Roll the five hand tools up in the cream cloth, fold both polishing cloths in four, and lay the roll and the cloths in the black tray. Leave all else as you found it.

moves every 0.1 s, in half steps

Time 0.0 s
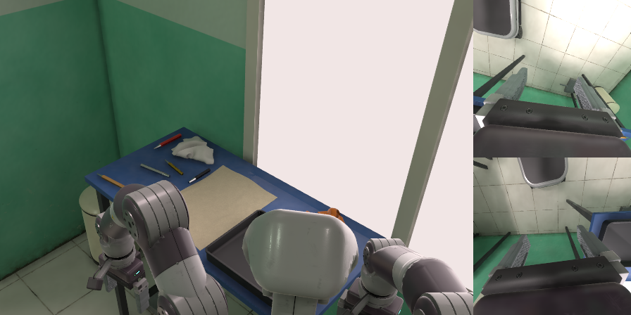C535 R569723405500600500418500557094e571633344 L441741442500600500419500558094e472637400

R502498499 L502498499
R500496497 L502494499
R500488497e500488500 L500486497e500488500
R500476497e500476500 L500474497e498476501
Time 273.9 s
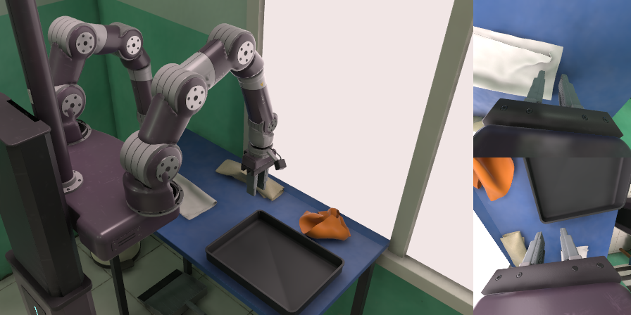C535 R521731533496600498432496427033e500613511 L437762588503600496429505571030e424637577

R575480472502500496500 L499506498
R573482473503500495500 L499506498
R567484475502500496503 L499506498
R551488481502500496500 L499506498
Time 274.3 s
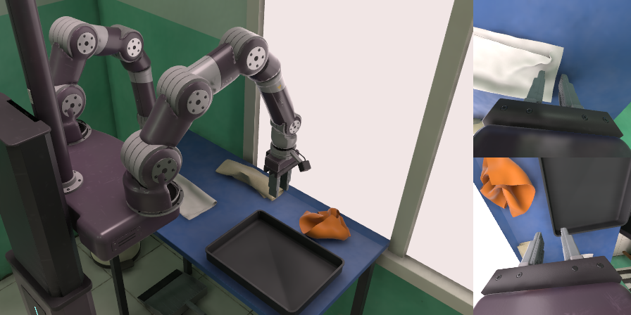C535 R536728528498600500432499427036e507612505 L437763588504600497429505571030e424638577

R531492488
R515494493
hold
hold
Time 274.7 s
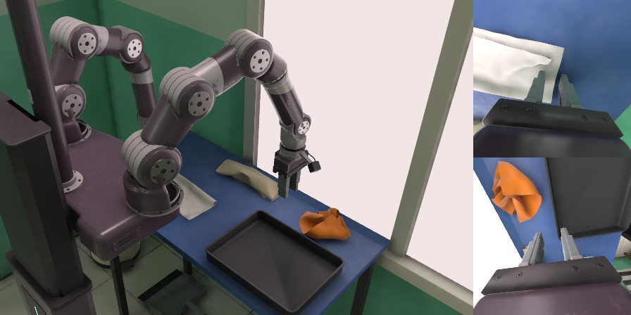C535 R541727526500600500432500427036e508612503 L437764588503600497429505571030e424639577

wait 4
L497500500
hold
hold
L499498498
hold
L499500498
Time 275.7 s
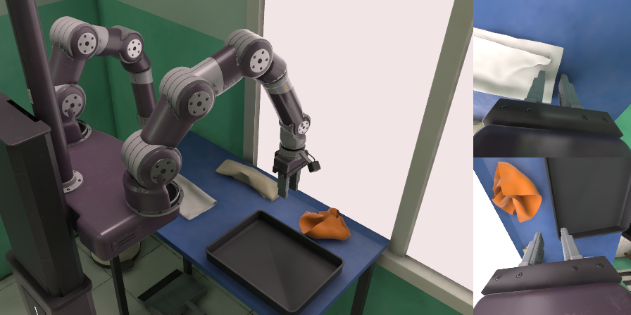C535 R541727526500600500432500427036e508612503 L437764588504600497429505571030e424639577

L499502498
L499504498
hold
L499502498
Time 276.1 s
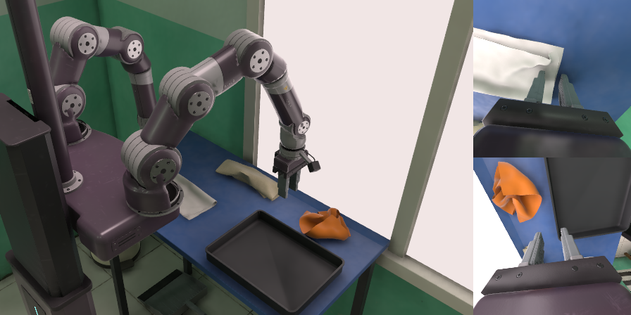C535 R541727526500600500432500427036e508612503 L437764588504600497429505571030e424639577

L499504498499500498496
hold
L502502496500500500491
hold
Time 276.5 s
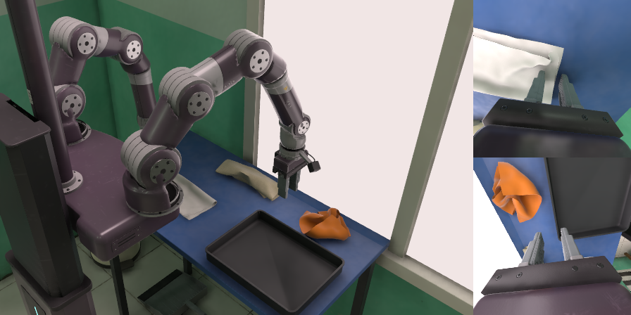C535 R541727526500600500432500427036e508613503 L437764588504600496430505571030e424639577

L503502495502500499487
L503502495
L503502495500500500492
L503502495
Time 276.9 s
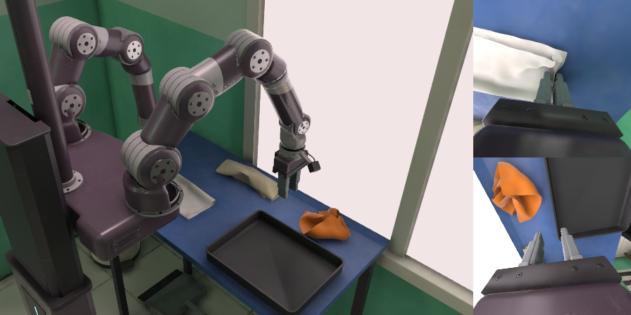C535 R541727526500600500432500427036e508613503 L438764587504600497430505571011e424639576

L501504494500500500497
L501504494
L501502494500500500497
L502502493
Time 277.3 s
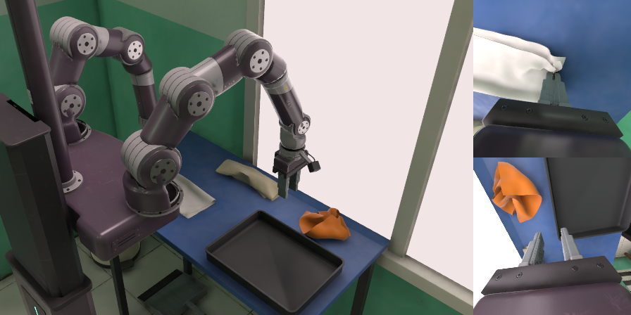C535 R541727526500600500432500427036e508613503 L439764587504600497430505571003e425639576

L503504495
L503502495
hold
L502504496500500500490
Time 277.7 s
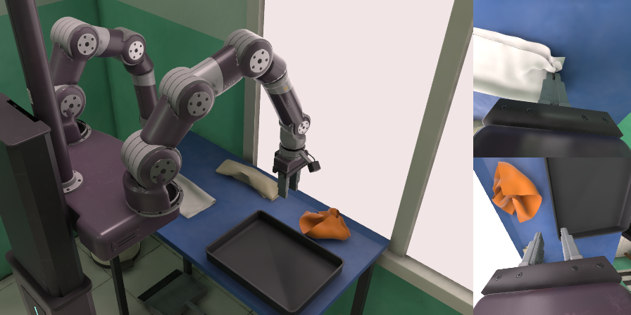C535 R541727526500600500432500427036e508613503 L440764586504600497430505571003e426639575

L500502497
hold
hold
hold
L499496496499500498500
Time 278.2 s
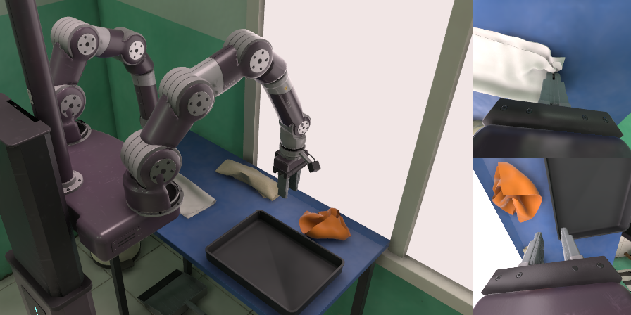C535 R541727526500600500432500427036e508613503 L440764586504600497430505571003e426639575

L501490494498500497500
L504478492496500495500
L508464491495500494500
L510460487
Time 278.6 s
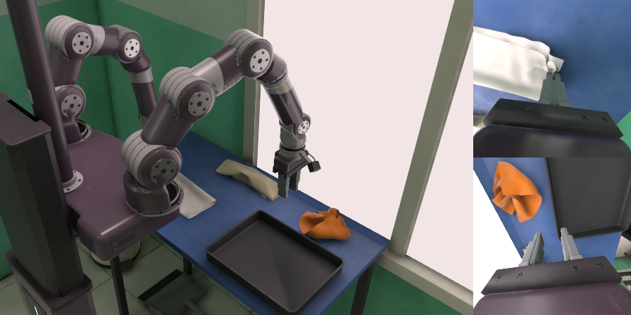C535 R541727526500600500432500427036e508612503 L441760584507600494430509571003e423636572

L513462485498500497500
L516464482
L515466480
L517468479501500502500
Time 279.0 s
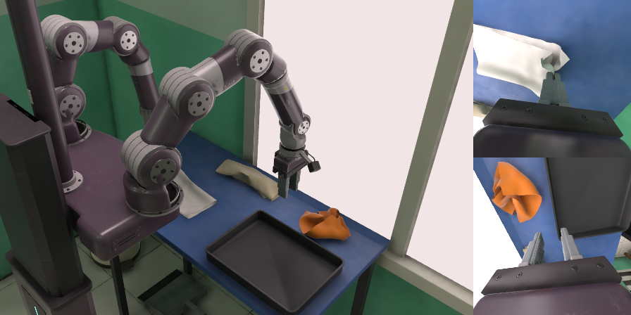C535 R541727526500600500432500427036e508612503 L444753581508599494430510570003e423629569

L521470478504500505500
L523472477505500506500
L523476474505500506500
L525480473505500506500
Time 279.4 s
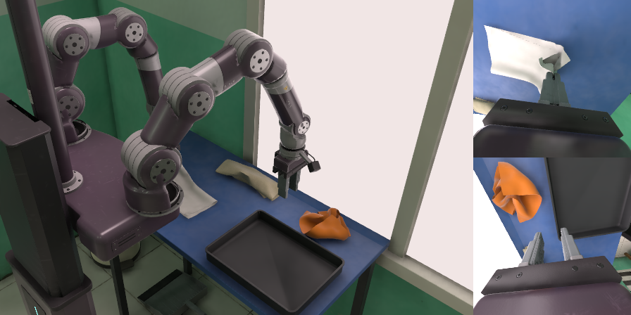C535 R541727526500600500432500427036e508612503 L449746576504600497429505571003e431622565

L523482472506500508500
L525486473507500509500
L526492472509500511500
L526496472510500510500
